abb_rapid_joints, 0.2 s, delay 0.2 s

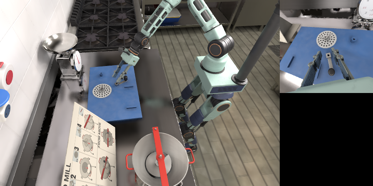R joints 56 50 53 112 124 -7 2, 631 -31 84, 59 31 -75, 47 -88 -1, 41. Torso joints 400. Base. Camera 582 785 881, -8 -64 -77, -99 11 1
MoveAbsJ [56.2,49.5,53.3,112.3,123.7,-6.6,2.0], vmax, fine, tool0;
g_MoveTo 40.9;
Set_torso [399.7];
Set_base [0.0,0.0,0.0];

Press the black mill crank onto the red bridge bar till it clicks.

MoveAbsJ [54.2,49.3,50.6,112.2,123.3,-4.9,2.8], vmax, fine, tool0;
